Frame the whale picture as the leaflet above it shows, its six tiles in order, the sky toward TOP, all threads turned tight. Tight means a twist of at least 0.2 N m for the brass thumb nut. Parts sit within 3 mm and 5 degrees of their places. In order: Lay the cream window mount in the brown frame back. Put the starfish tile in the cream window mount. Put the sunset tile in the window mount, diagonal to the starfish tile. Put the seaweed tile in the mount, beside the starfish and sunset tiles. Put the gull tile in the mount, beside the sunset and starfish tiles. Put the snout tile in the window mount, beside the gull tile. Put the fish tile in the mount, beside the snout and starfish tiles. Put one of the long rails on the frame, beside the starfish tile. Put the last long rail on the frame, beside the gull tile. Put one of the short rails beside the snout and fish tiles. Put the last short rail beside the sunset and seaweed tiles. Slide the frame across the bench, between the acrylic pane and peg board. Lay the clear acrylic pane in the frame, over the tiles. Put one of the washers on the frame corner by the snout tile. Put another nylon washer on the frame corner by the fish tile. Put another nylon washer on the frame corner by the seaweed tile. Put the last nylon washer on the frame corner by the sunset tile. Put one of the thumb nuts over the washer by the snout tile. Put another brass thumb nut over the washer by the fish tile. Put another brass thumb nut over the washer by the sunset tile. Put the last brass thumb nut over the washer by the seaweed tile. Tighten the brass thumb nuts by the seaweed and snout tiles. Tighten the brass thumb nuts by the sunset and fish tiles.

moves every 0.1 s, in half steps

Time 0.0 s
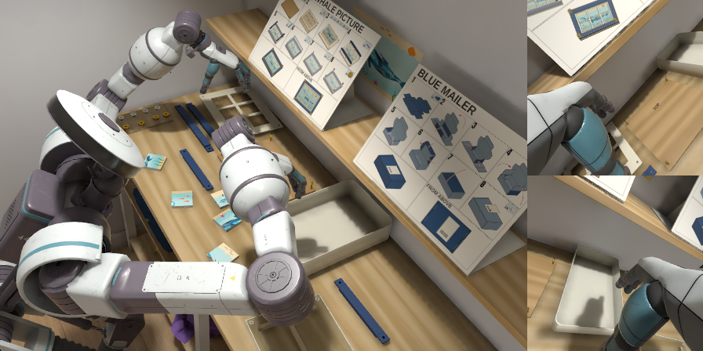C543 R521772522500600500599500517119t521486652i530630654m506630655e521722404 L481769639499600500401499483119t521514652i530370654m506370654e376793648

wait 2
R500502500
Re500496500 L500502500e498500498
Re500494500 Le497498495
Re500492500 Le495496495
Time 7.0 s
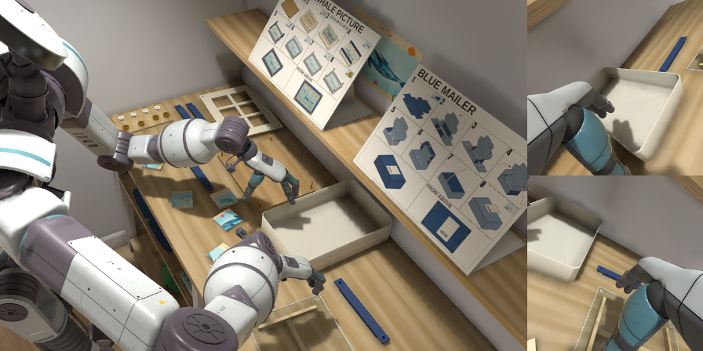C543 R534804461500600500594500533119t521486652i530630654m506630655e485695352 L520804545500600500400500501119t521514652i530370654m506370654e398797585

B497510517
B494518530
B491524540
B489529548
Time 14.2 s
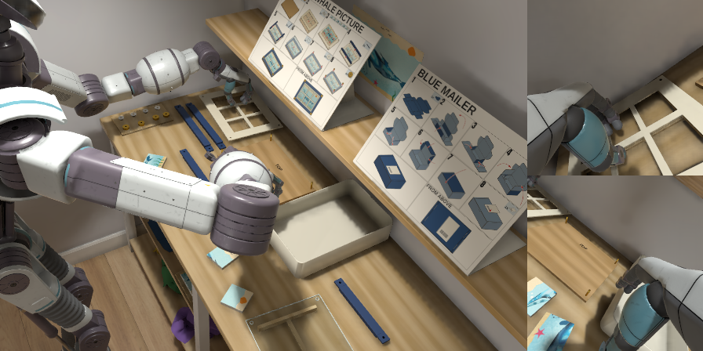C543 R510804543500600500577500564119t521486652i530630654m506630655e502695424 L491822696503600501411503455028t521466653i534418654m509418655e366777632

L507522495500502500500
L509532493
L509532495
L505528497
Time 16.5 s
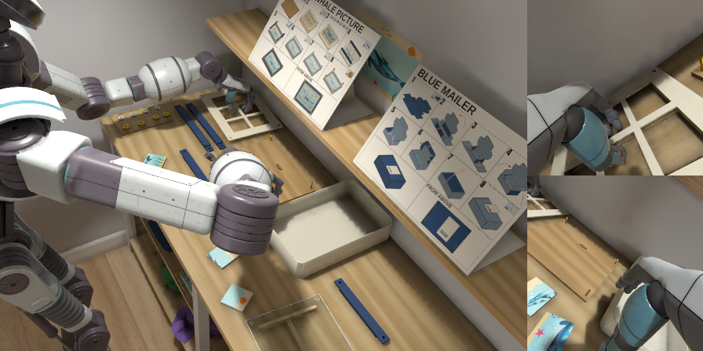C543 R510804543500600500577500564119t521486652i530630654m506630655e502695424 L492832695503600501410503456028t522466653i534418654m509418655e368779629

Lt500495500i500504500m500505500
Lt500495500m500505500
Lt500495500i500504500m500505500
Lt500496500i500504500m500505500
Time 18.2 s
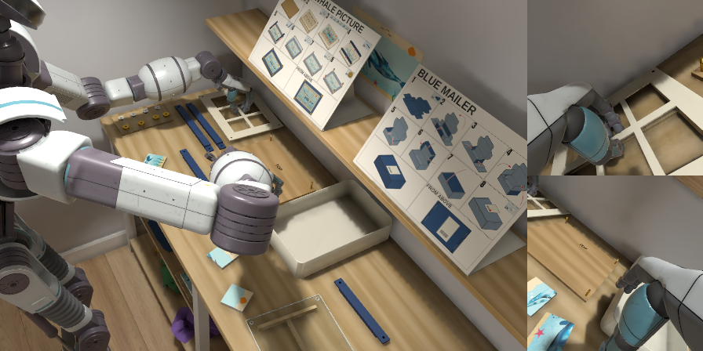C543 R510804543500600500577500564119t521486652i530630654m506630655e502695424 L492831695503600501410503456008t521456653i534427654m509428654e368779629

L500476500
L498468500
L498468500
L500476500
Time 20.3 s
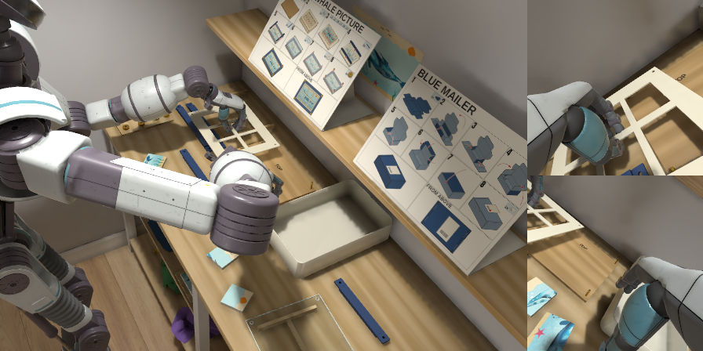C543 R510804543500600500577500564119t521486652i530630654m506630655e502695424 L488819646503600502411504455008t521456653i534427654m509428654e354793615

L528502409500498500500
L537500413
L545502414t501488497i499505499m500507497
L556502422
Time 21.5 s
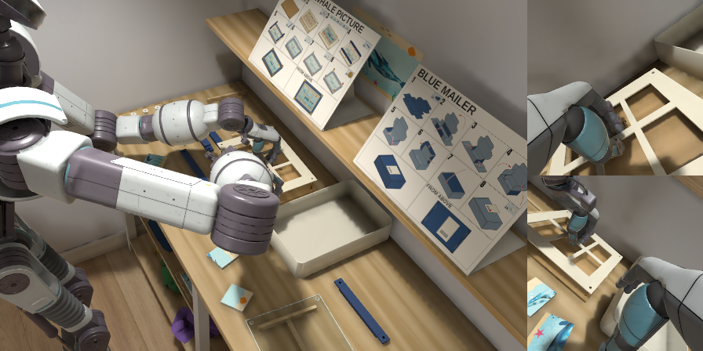C543 R510804543500600500577500564119t521486652i530630654m506630655e502694424 L518822609503600502411503454008t522456654i534427655m509428654e381792602

Le501498504
hold
L500498500
hold
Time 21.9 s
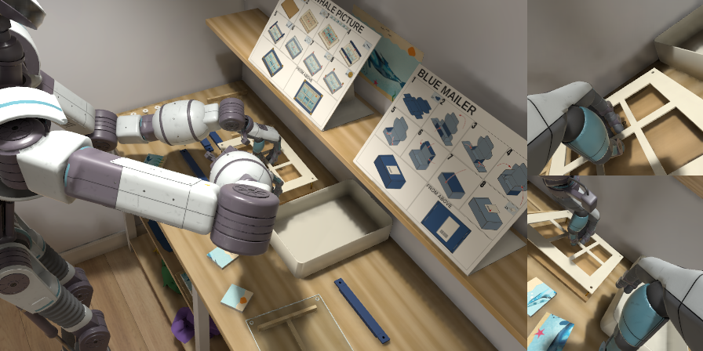C543 R510804543500600500577500564119t521486652i530630654m506630655e502695424 L519822609503600501411503454008t522456654i534427655m509428654e381791603

L500502500498500500500
hold
L500500500498500500500
L500500498496500499500
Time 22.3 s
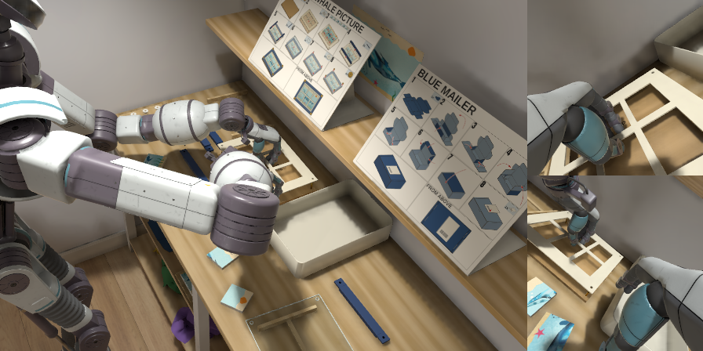C543 R510804543500600500577500564119t521486652i530630654m506630655e502695424 L519822609503600500411503454008t522456654i534427655m509428654e381791603

hold
hold
hold
L498504500
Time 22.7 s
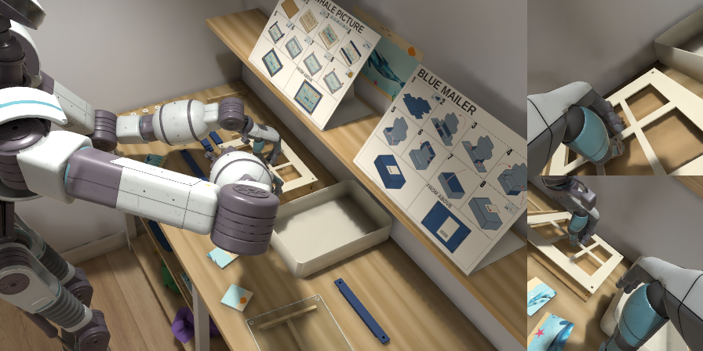C543 R510804543500600500577500564119t521486652i530630654m506630655e502695424 L519822609504600499411503454008t522456654i534427655m509428654e381792602

L498510500502500500500
L500512500
L500512500
L500512500t500489496
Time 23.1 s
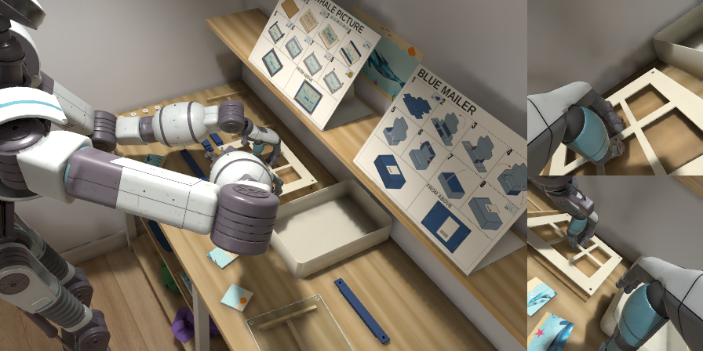C543 R510804543500600500577500564119t521486652i530630654m506630655e502695424 L519825609503600500411503454008t522456654i534427655m509428654e381792602

L500512500
L500508500
L498506500
hold
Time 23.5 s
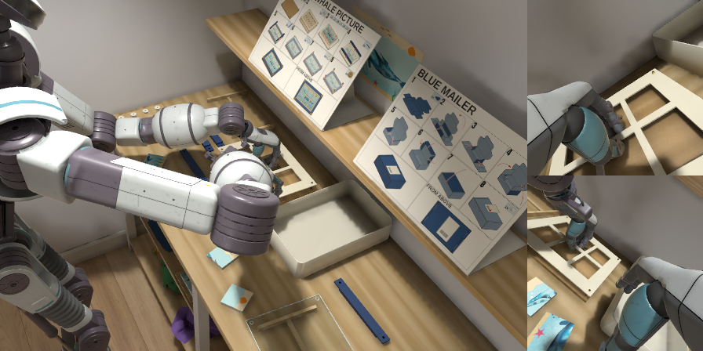C543 R510804543500600500577500564119t521486652i530630654m506630655e503695424 L519827609503600500411503454008t522456653i534427655m509428654e380792602

L500500500
hold
hold
L500496500
L500490500
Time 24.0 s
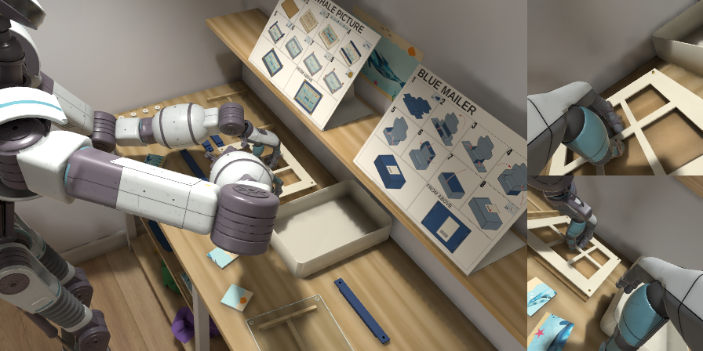C543 R510804543500600500577500564119t521486652i530630654m506630655e503695424 L519827609503600500411503454008t522456653i534427655m509428654e380792602

L500484500
L500482500
L500484500
L500486500
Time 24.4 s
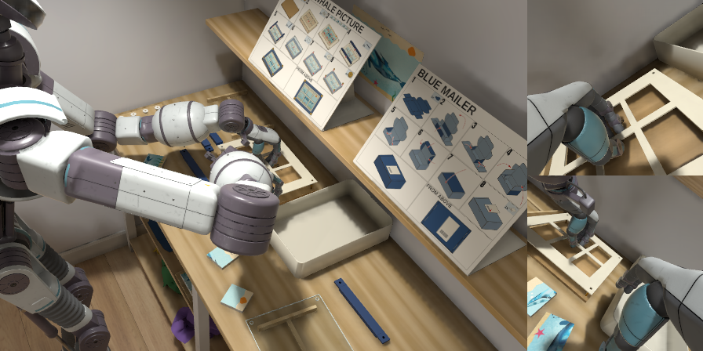C543 R510804543500600500577500564119t521486652i530630654m506630655e502695424 L519823609503600500411503454008t522456653i534427655m509428654e381792602

L500490500
hold
hold
hold
L500506500500502500500
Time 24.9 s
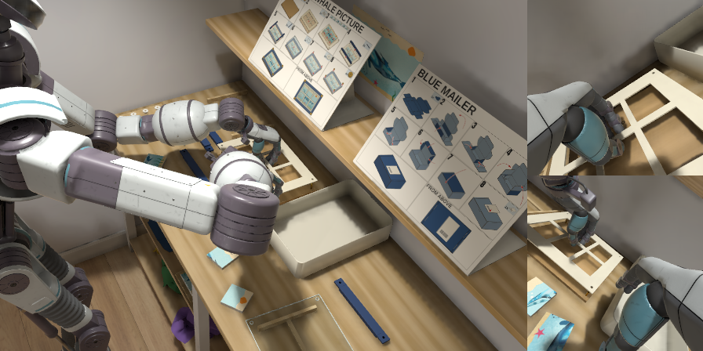C543 R510804543500600500577500564119t521486652i530630654m506630655e503695424 L519822609503600500411503454008t522456653i534427655m509428654e381792602

L500512500
L500514500500500498500
L500512498
L500510498
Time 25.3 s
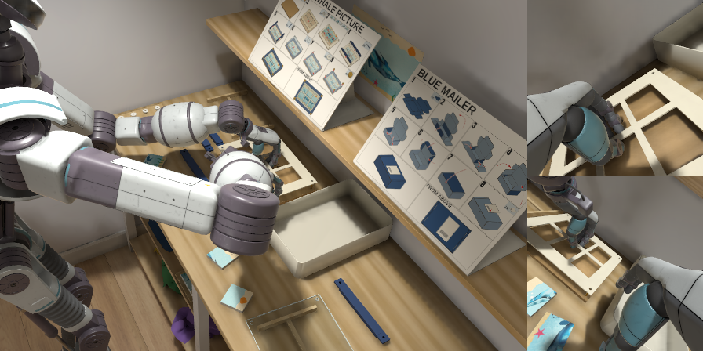C543 R510804543500600500577500564119t521486652i530630654m506630655e503695424 L519825609504600500411504454008t522456653i534427655m509428654e380792602

L500508498
hold
L502502498
L502500500
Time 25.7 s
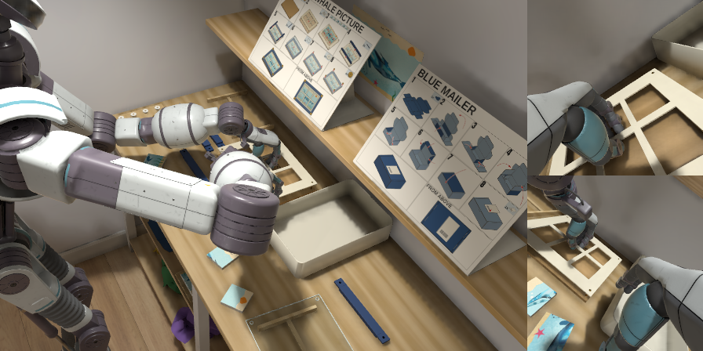C543 R510804543500600500577500564119t521486652i530630654m506630655e503695424 L519826609504600500411504454008t522456653i534427655m509428654e380793601

L502500502
hold
L499498504
L497498504
L497498504
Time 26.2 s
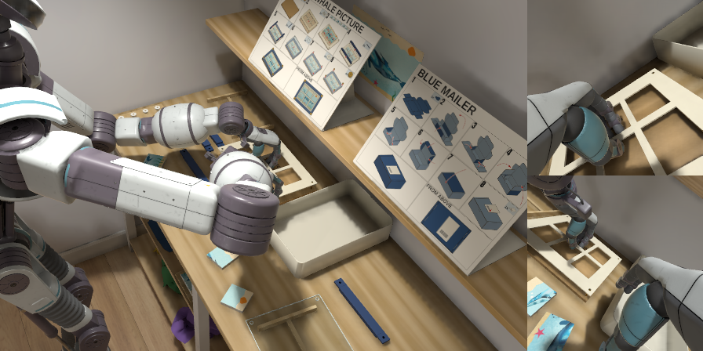C543 R510804543500600500577500564119t521486652i530630654m506630655e502695424 L519826609504600500411504454008t521456653i534427655m509428654e380792602

L496500501
L496500499
L496500497
L499500496
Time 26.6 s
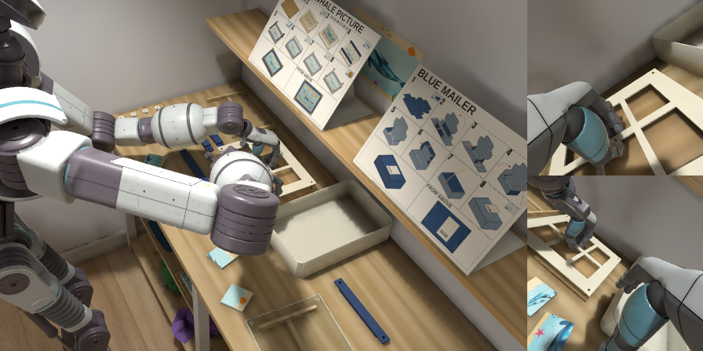C543 R510804543500600500577500564119t521486652i530630654m506630655e503695424 L518826609504600500411504454008t521456653i534427655m509428654e379793602

L501500494
hold
L502500498
L504500501
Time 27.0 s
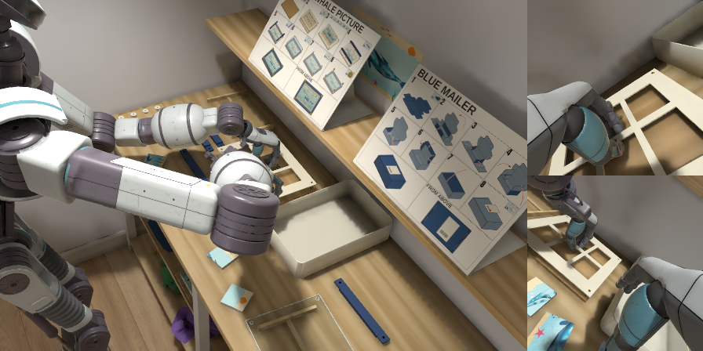C543 R510804543500600500577500564119t521486652i530630654m506630655e503695424 L518826609504600500411504454008t521456653i534427655m509428654e380793601

L502502502
L500504502
hold
hold
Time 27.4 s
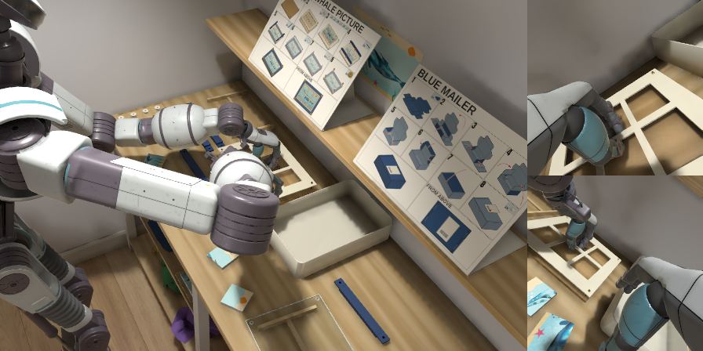C543 R510804543500600500577500564119t521486652i530630654m506630655e502695424 L519827609504600500411504454008t521456653i534427655m509428654e380793601

hold
L500506500
L500514500
L500518500
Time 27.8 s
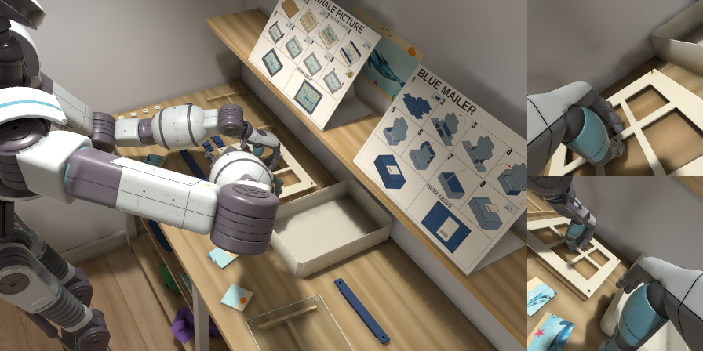C543 R510804543500600500577500564119t521486652i530630654m506630655e502695424 L519828609504600500411504454008t521456653i534427655m509428654e380793601

L500516500t500492498i499504499m499505498
Lt500497499i500501499m500502499
Lt500501500i500499500m500499500
L500500500
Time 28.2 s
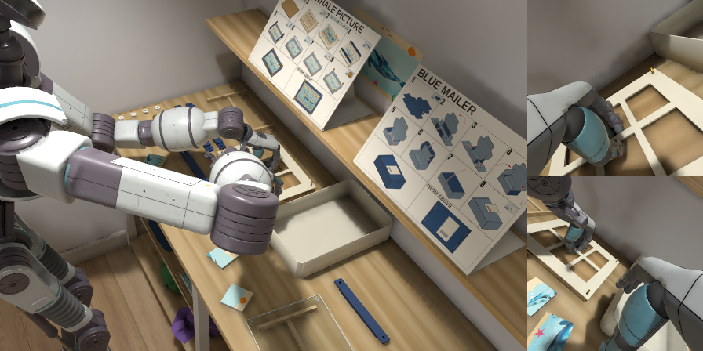C543 R510804543500600500577500564119t521486652i530630654m506630655e503695424 L519831609504600500411504454010t521458653i534427654m509428654e379793600

Li500499500m500499500
Lt500501500i500499500m500499500
Lt500503500i500497500m500496500
Lt500506500i500494500m500493500
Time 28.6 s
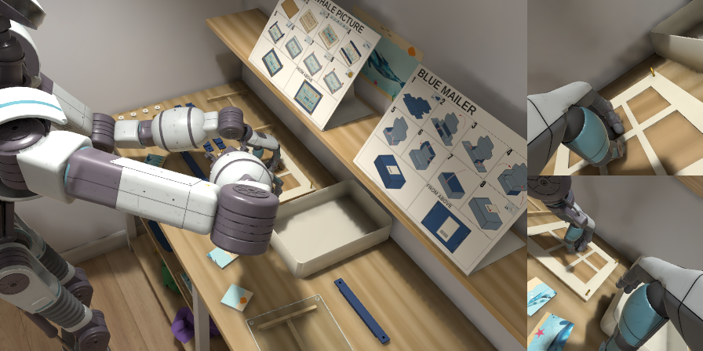C543 R510804543500600500577500564119t521486652i530630654m506630655e502695424 L519831609504600500411504454013t521459653i534425654m509426655e379793600

Lt500507500
Lt500507500
hold
hold
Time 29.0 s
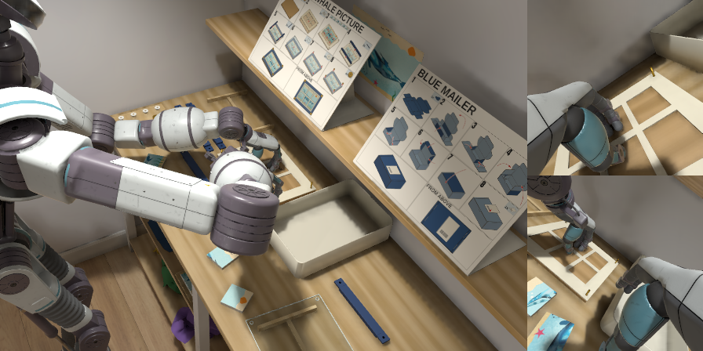C543 R510804543500600500577500564119t521486652i530630654m506630655e503695424 L519831609504600500411504454025t521465653i534420654m509420655e379793600

hold
L500492500
L500484500
L500468500t500499500e504492513
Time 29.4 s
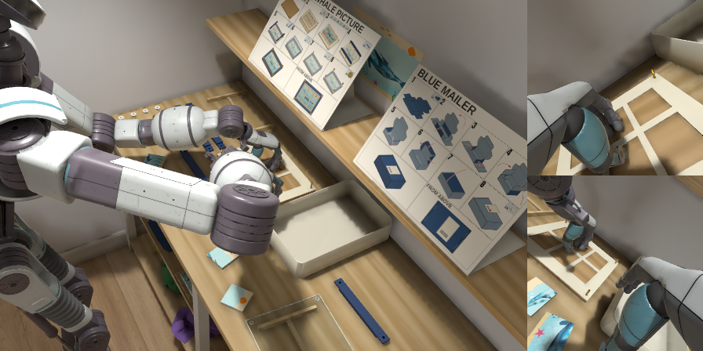C543 R510804543500600500577500564119t521486652i530630654m506630655e503695424 L519828609504600500411504454027t521467653i534420654m509420655e379793601

L500456500t500498500
L500454502
L500464500t500498500
L500478500
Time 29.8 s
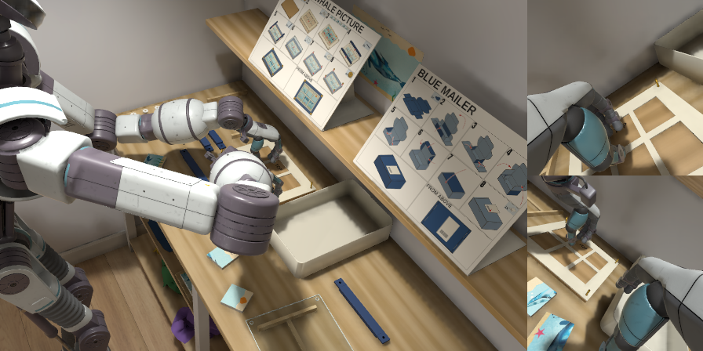C543 R510804543500600500577500564119t521486652i530630654m506630655e503695424 L519820609505600500411504454024t521465653i534420654m509420655e381791603

hold
hold
hold
R508494487500502500500 L494494487500508500500t500502500i500498500m500498500
R521488471500504500500 L487490471500518500500t500506500i500494500m500494500
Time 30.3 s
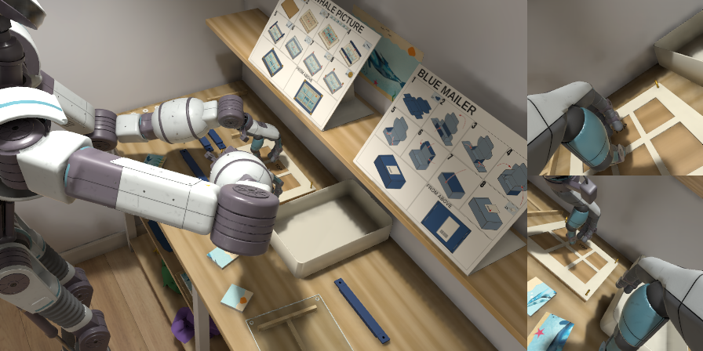C543 R511804542500600500577500564119t521486652i530630654m506630655e502694423 L518819608504600500410504456024t521464653i534420654m509419655e381791604

R538482448500506500500e481484448 L476484453500530500500t500509500i500491500m500491500
R550480425500510500500e472482430 L467480435500540502500t500511500i500489500m500489500
R560486411500512500500e460504412 L460478426502546502500t500511500i500489500m500489500
R565498406500512500500e457516409 L457484419500550502500t500512500i500489500m500489500
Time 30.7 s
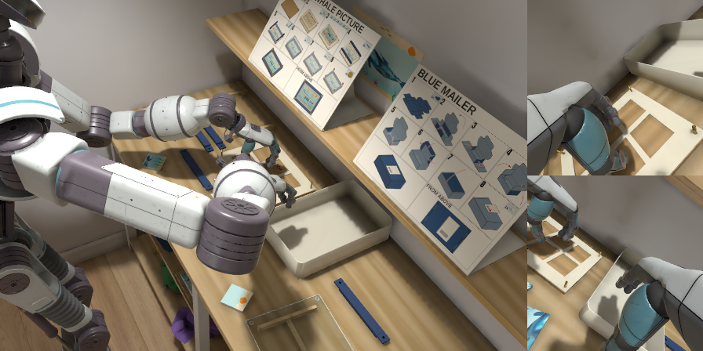C543 R521800528500600500581500559119t521486652i530630654m506630655e496693408 L512815596504600500402504482048t521476653i534408654m509408655e375791608

R565512408500512500500e460514424 L457492419500552502500t500512500i500489500m500489500
R561518419500510498500e467506444 L459494418500552502500t500512500i500489500m500489500
R545520441500508498500 L459494422500552502500t500510500i500490500m500490500
R527518460500506500500 L457496419497552504500t500507500
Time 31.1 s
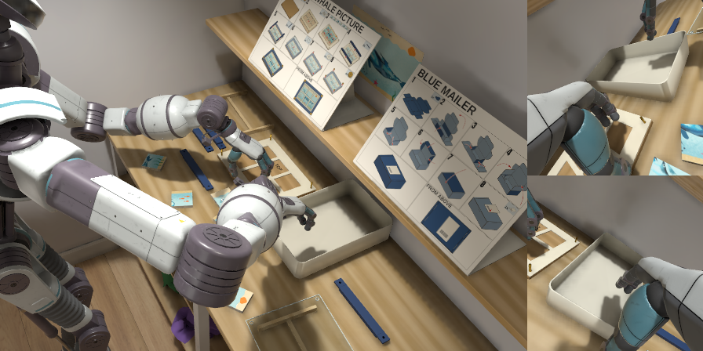C543 R533803511500600500585500553119t521486652i530630654m506630655e489695396 L503813578503600500402503519075t521490653i534394655m509394655e371790613

R513510482 L457494419497552504500
L461490420500550502500
R500500500 L461500422500550502500
L462516426500548502500
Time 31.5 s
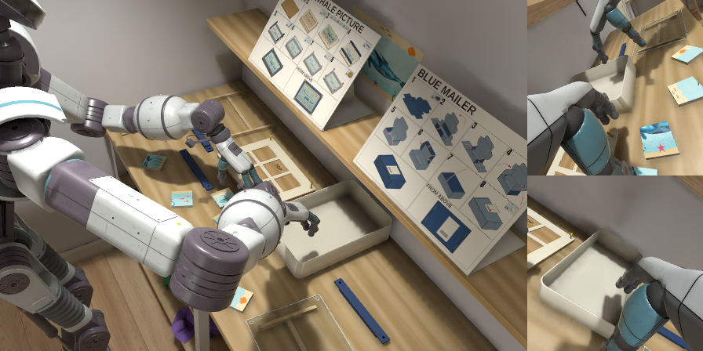C543 R535804509500600500586500552119t521486652i530630654m506630655e488695394 L495812564502600500413502549082t521493653i534391655m509391655e371788616

L468538438498540502500
L476552453498530502500
L485550471498518502500
L494536487500508502500
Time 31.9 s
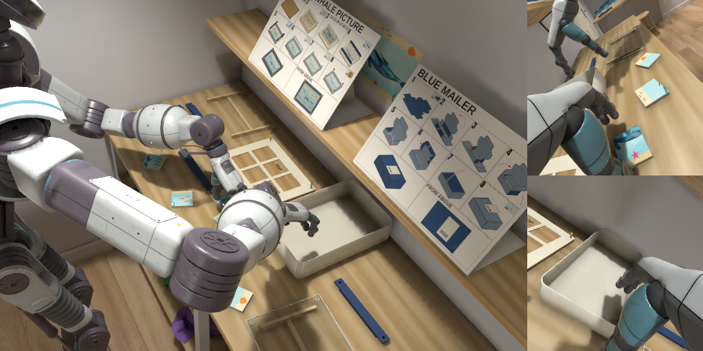C543 R535804509500600500586500552119t521486652i530630654m506630655e488695394 L489820552501600499429501571082t521493653i534391655m509391655e371789615

L499520496500504500500
L500506500
hold
hold
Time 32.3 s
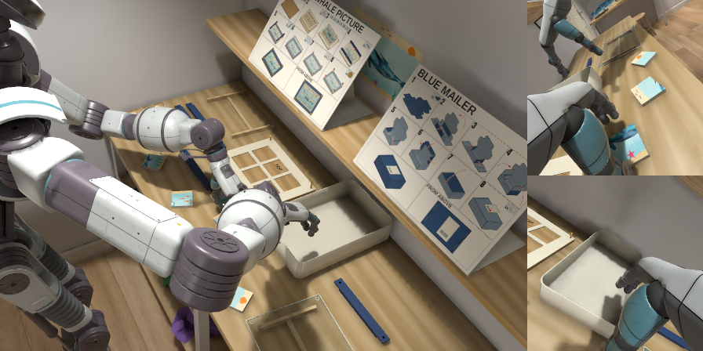C543 R535804509500600500586500552119t521486652i530630654m506630655e488695394 L488823551501600499431501573082t521493653i534391655m509391655e370789614

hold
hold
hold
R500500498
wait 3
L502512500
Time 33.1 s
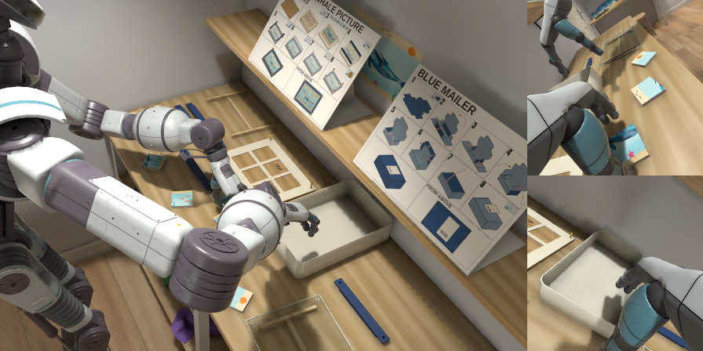C543 R535804508500600500586500552119t521486652i530630654m506630655e488695394 L488823551501600499431501573082t521493653i534391655m509391655e370789614

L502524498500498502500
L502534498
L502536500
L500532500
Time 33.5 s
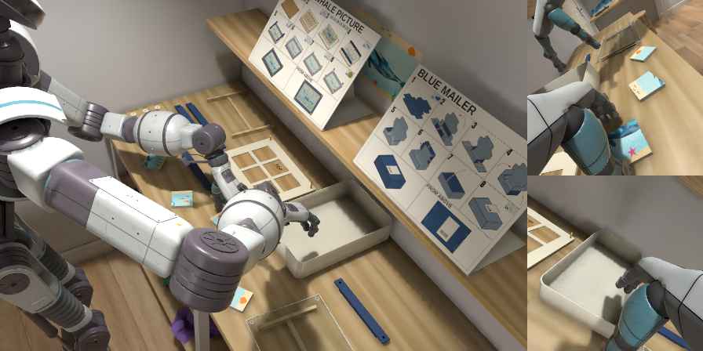C543 R535804508500600500586500552119t521486652i530630654m506630655e488695394 L489830551500600499431501572082t521493653i534391655m509391655e370790613

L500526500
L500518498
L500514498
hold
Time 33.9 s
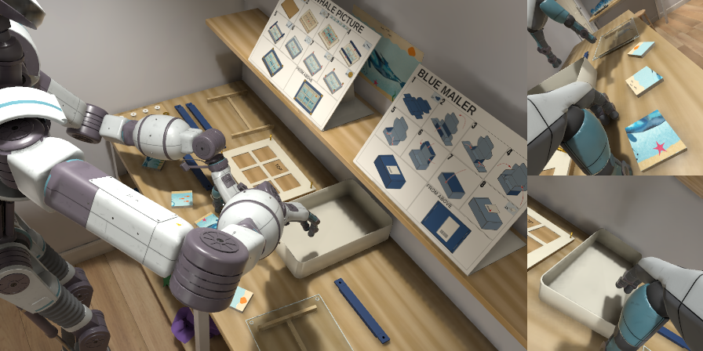C543 R535804508500600500586500552119t521486652i530630654m506630655e488695394 L489834550500600499431501572082t521493653i534391655m509391655e369791612

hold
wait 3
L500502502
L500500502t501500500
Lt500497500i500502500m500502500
